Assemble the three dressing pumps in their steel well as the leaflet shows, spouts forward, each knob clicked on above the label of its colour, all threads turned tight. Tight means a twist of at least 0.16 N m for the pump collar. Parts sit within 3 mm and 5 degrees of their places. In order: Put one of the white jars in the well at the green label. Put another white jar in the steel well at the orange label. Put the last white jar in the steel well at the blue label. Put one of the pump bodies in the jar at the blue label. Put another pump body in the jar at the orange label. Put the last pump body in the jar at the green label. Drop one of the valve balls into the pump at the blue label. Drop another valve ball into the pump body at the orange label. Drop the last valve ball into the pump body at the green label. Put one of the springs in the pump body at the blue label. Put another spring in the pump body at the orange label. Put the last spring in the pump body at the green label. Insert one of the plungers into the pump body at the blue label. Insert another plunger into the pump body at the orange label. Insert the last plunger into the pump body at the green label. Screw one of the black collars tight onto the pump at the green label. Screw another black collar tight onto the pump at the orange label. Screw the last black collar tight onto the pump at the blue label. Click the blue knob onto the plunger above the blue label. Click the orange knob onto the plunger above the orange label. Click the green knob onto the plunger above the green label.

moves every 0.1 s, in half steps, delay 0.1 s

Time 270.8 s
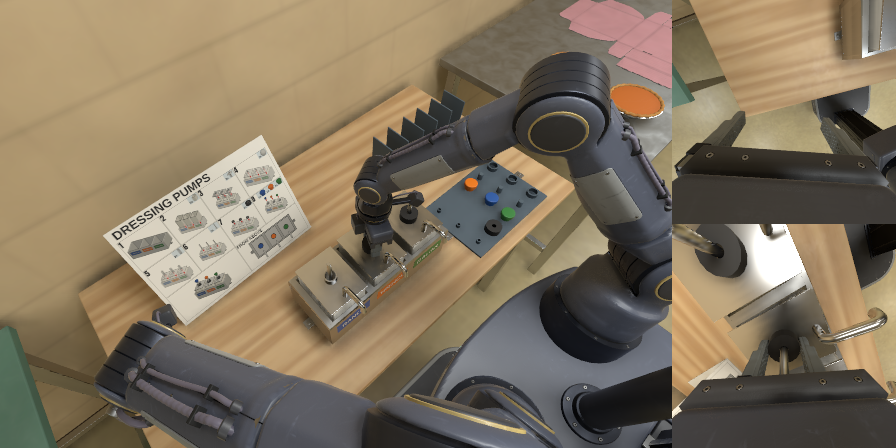C557 R510693361500600500516500401043e561578338 L447656272500600500594500534109e510559246

R503498501500538500500
R503498501500528500500
R503498501500518500500
hold
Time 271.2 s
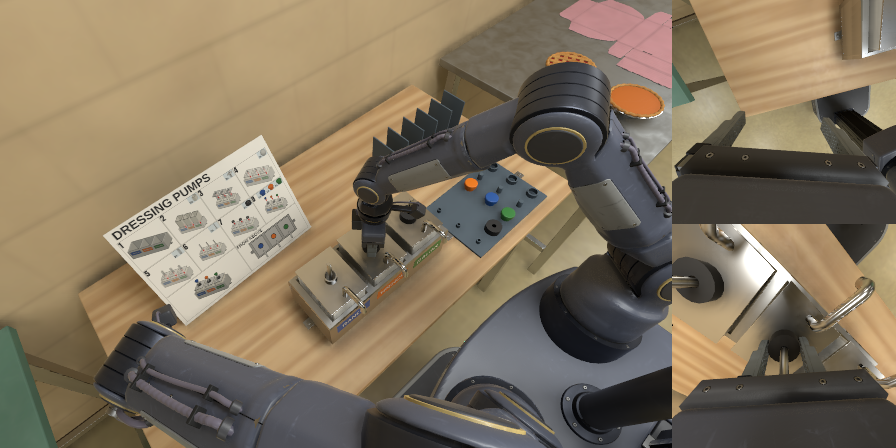C557 R510693361500600500491500400043e560578335 L447656272500600500594500534109e510559246

hold
R503498501500502500510
R502498499500502500507
hold
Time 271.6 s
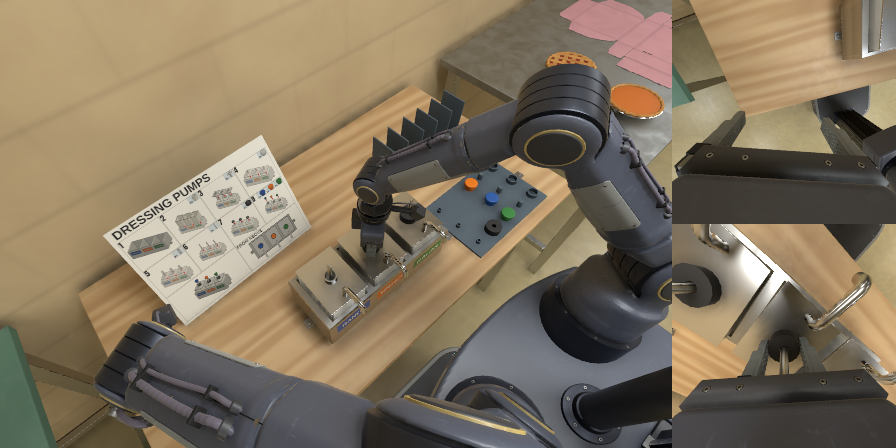C557 R510693361500600500489500401048e560578335 L447656272500600500594500534109e510559246

hold
hold
hold
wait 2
R503480501
